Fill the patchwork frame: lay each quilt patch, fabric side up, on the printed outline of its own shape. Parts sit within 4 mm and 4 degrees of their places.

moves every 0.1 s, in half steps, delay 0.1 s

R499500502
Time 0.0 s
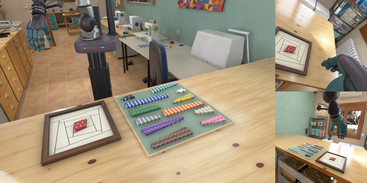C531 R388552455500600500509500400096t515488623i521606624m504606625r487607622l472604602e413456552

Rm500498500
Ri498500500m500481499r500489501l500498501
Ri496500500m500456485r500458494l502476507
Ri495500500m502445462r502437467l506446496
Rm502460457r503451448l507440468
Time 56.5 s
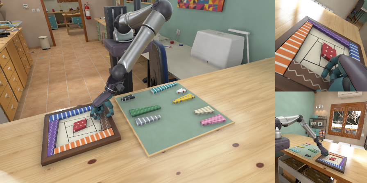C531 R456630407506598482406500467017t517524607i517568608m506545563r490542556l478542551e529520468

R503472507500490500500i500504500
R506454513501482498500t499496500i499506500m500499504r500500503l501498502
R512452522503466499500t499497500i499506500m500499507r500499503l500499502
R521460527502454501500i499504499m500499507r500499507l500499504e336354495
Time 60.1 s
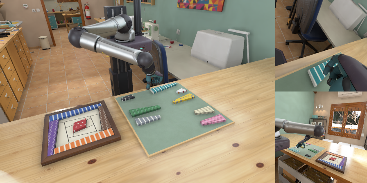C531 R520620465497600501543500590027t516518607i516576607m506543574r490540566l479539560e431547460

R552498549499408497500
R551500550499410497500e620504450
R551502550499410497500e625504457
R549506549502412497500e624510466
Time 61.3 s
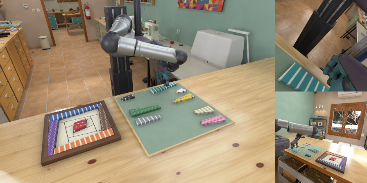C531 R536625479499600500453500588027t516518607i516576607m506543574r490540566l479539560e468550448

R499530502
R499534502
R499528502
R499520502
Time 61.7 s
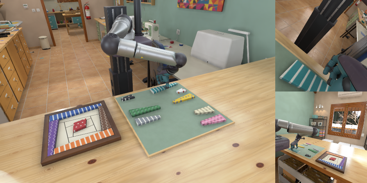C531 R536630479500600501454500589027t516518607i516576607m506543574r490540566l479539560e469553448

R499512502
hold
R500502500
hold
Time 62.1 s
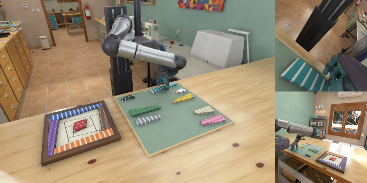C531 R536631479500600501454500589027t516518607i516576607m506543574r490540566l479539560e469553448

Rt501505499i501495500
hold
Ri501495500
Rt500502500i500495500
Ri500495500
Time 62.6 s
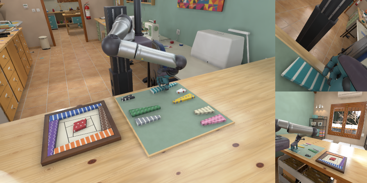C531 R536631479500600501454500589020t517522606i517571608m506543574r490540566l479539560e469553448

Rt500498500i500499500l500500499
Rt500501499i501498498m500500498r500500498l500501498
Rm500500497r500500497l501500497
Rt500504499i500496499m500500497r500500497l501500497
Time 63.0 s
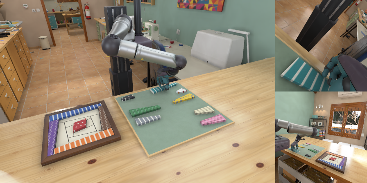C531 R536631478500600501454500589020t517522606i517570607m506543572r490540564l479539558e469553448

Rt500504499i500494499m500500497r500500497l501500497
Rm500500497r500500497
Rm500500497r500500497l500501498
Rm500500497r500500497l500500498
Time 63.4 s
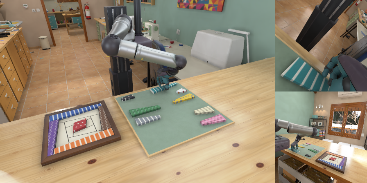C531 R536631478500600501454500589019t517522607i517570608m506543568r490540560l479540555e469553448

Rm500500497l500501498
R496496502m500500497r500501497l500501498
R496470502e488490500
R490444496498508499500m500501498l500501498e474474500
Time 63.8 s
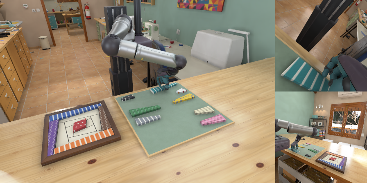C531 R536630479500600501454500589019t517522607i517570608m506543565r490541557l478541552e469553448

R462430479498532499500e424466509
R428434460500560500500r500501499e367466526
R400454445500582500500e330476548
R390476442501590498500
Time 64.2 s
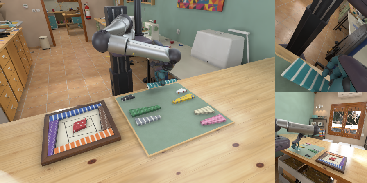C531 R527619473501600500481501598020t517522607i517570608m506544563r490542556l478541551e450547452

R389490441500594500500m500501499r499502499
R390498442502594501500e340492596
R391500440502594501500e355494606
R391500440500592500500e369496614
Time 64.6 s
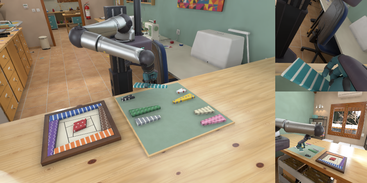C531 R508619462500600500536500593020t517522607i517570608m506545563r490543555l478542551e422546467

R390498439500592500500e385490617
R391498440500592500500e401492618
R391498440500594500500e416492617
R391500440499594502500e428488613
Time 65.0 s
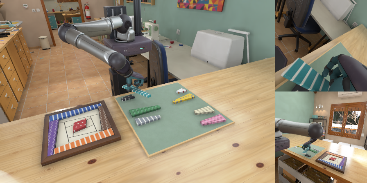C531 R489618451501600500580499560020t517522607i517570608m506545563r490543555l478542551e404544487

R391500440499594502500e440488609
R391500440499592502500e451490602
R391498440498592499500
R391498440498592499500
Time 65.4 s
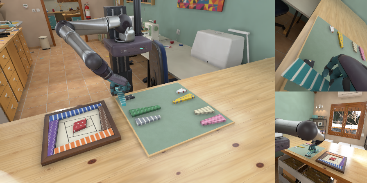C531 R470618441500600500600500509020t517522607i517570608m506545563r490543555l478542551e395543504

R391498440499594502500
R393500441499594502500e483468565
R393500441499594502500
R391500440497592501500
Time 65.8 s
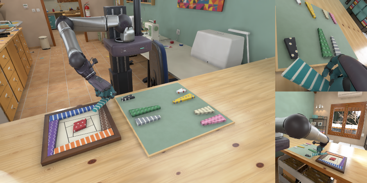C531 R452619430500600500589500455020t517522607i517570608m506545563r490543555l478542551e392537515

R391498440497592501500
R397500441497590501500
R413512451499578502500e516432477
R436522463499558502500e518448467
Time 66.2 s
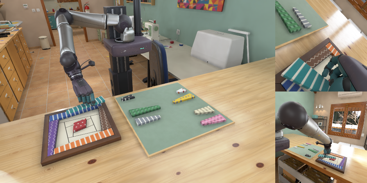C531 R433619420500600500554500416020t517522607i517570608m506545563r490543555l478542551e394526516

R464520478499534502500
hold
R497502498
hold
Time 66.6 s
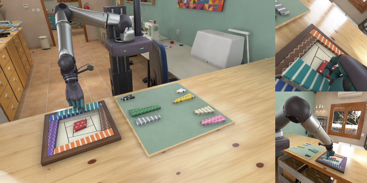C531 R429622417499600500541500409020t517522607i517570608m506545563r490543555l478542551e395522513

R502500501500500500500
hold
R501506498
R499520494498498499500
R499528494
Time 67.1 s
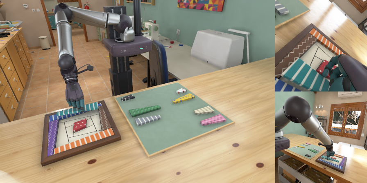C531 R428623417499600500541500409020t517522607i517570608m506545563r490543555l478542551e395524512

R498524496
R503518499
R503516502
R505514503
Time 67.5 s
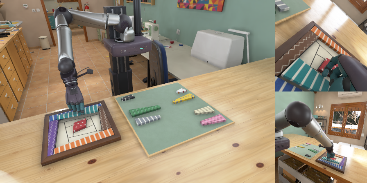C531 R428627416500600499541500409020t517522607i517570608m506545563r490543555l478542551e395527511

R505510503
R505506503501500498500
R503504502503500495500
R501504503504500493500
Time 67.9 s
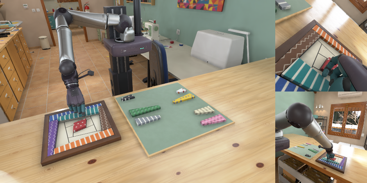C531 R429629416500600500541500409020t517522607i517570608m506545563r490543555l478542551e394529511

R497504505502500492500
R498504508501500494500
R499502506t498503498i501494498
hold
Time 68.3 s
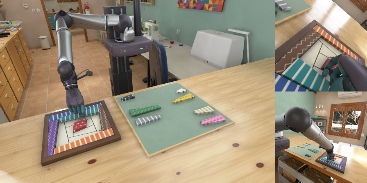C531 R428630417505600501541499409020t517522607i517570608m506545563r490543555l478542551e393533513

hold
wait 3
R503498502
hold
hold
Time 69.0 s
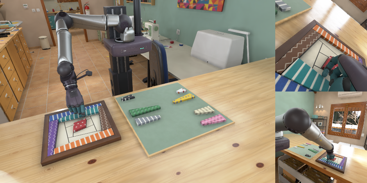C531 R428630417505600501541499409020t516523607i517570608m506545563r490543555l478542551e393533513

hold
R502498501t500502499i501495498
R502496501t500501500i500498500
R502494501t500499500i500501500
R502490501500502500500t499496500i499504500
R508472502500508500500
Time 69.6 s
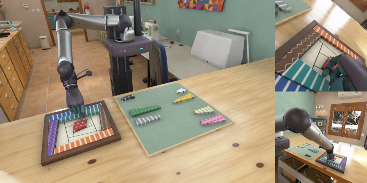C531 R429629417505600502541499409021t516522607i517570608m506545563r490543555l478542551e393532513

R515454502502518501500t500497500i500506500m500499504r500498504l500499503
R527454502502528501500t500497500i500505499m500498507
R533468504502536501500m500498507r500498507l501498506
R539482505500540500500m500500506r500500504l501499503
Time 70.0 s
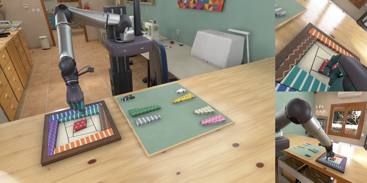C531 R431623417505600502531500405028t516517607i516577608m506543568r490541559l478540554e400514506

R539482505500542500500m500500505r500500504l500500503
R536482503500544500500l500500502
R532482501499548502500m500500502r500500502
R532488501498552503500r500500502l501500502
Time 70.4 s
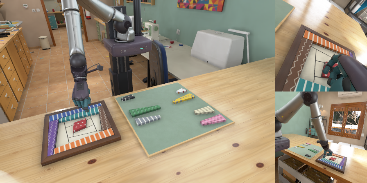C531 R438621418506600501506501400029t516516607i516578607m506543574r490541564l478540558e430490483

R536492503498554503500
R545496504500560504500r500499501l501500501
R551498505501566506500
R557500507502570504500
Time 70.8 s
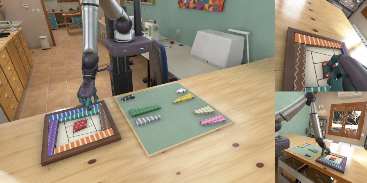C531 R445620418505600499473500404029t516516607i516578607m506543574r490541566l479539559e461485471

R556500509502572504500
R556502509502570504500
R556502509502568504500
R556502509502566501500
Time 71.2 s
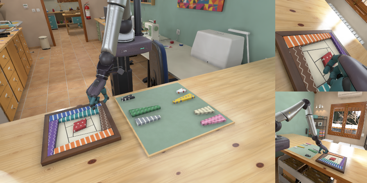C531 R454620418503600498436500423029t516516607i516578607m506543574r490540566l479539559e498490468

R557502507502564501500
R561502505502568501500e749668583
R570500501502576501500
R574498501502584501500
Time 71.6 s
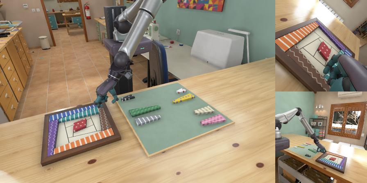C531 R463620419502600497411501454029t516516607i516578607m506543574r490540566l479539559e539513480

R574498506503590502500
R572500509503594502500
R571504511506594501500
R571504511506594501500
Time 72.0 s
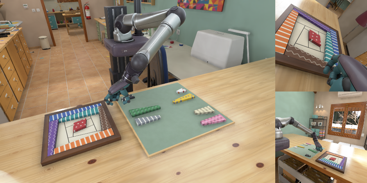C531 R477619419501600496400501505029t516516607i516578607m506543574r490540566l479539559e552534489

R569504510507594500500e480540464
R566504510506596499500
R568504511506596499500
R568506511507596497500
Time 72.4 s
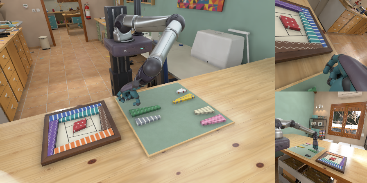C531 R490620420499600497418501557029t516516607i516578607m506543574r490540566l479539559e548539483

R568508511505594496500
R559518508505582496500e460510454
R547528508505566496500
R528530508505542496500
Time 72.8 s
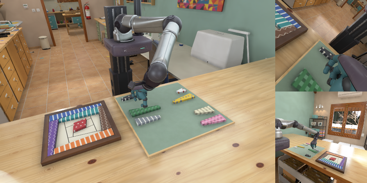C531 R502621420499600498457501590029t516516607i516578607m506543574r490540566l479539559e542540476

R512520507504522498500
hold
hold
hold
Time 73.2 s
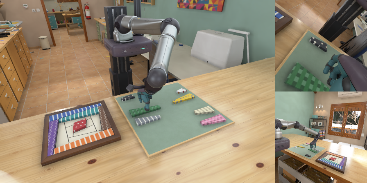C531 R504624421499600500469500595029t516516607i516578607m506543574r490540566l479539559e541541474

hold
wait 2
R494500501
R493500500
hold
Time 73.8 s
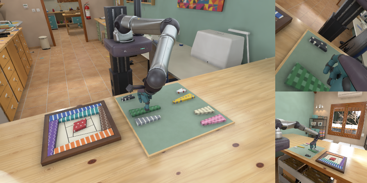C531 R504624421500600500469500595029t516516607i516578607m506543574r490540566l479539559e540541474

hold
hold
R498516503
R500530504
R500536504
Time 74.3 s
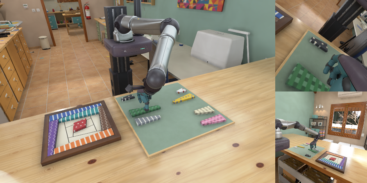C531 R504626421500600500469500595029t516516607i516578607m506543574r490540566l479539559e540542473

R498530503
R498520503
R498514503
hold
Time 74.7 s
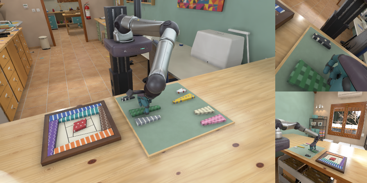C531 R504631422500600500470500595029t516516607i516578607m506543574r490540566l479539559e540545473

R497502501
hold
Rt501505499i500495500
hold
Rt501505500i500495501
